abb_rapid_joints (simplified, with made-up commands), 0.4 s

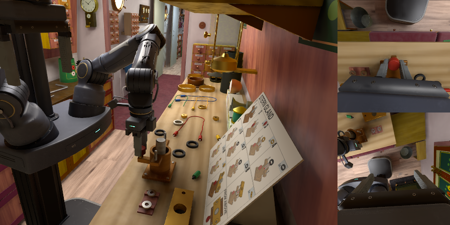R joints -37 0 -34 83 -20 98 1, 371 -315 349, 0 0 -100, 0 -100 0, 110. L joints -12 62 43 81 -55 74 -106, 460 -84 70, 0 0 -100, -7 100 0, 30. Torso joints 542. Base. Camera 750 -629 453, -32 87 -38, 93 36 4
T_ROB_R: MoveAbsJ [-37.3,-0.1,-33.8,82.9,-20.3,97.9,0.8], v10, fine, tool0;
T_ROB_R: g_MoveTo 110.0;
T_ROB_L: MoveAbsJ [-11.5,62.4,42.7,80.9,-55.3,73.7,-106.4], v10, fine, tool0;
T_ROB_L: g_MoveTo 29.7;
Set_torso [542.3];
Set_base [0.0,0.0,0.0];

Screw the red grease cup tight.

T_ROB_R: MoveAbsJ [-37.3,-0.1,-33.8,82.8,-20.3,98.0,0.8], v10, fine, tool0;
T_ROB_L: MoveAbsJ [-9.7,64.0,46.4,80.8,-58.2,75.9,-126.5], v40, fine, tool0;
T_ROB_L: g_MoveTo 44.7;
Set_base [-0.1,0.0,0.0];
